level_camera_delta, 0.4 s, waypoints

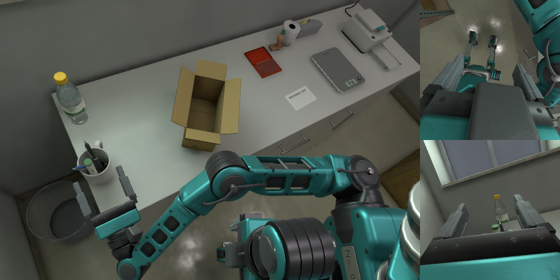R -137 628 195, -45 -32 83, 86 10 51, 84. L 146 496 25, 0 100 0, 0 0 100, 94. Camera 851, 16 88 44, 98 -18 0

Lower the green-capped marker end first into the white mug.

R500500501500500500509 L500500500
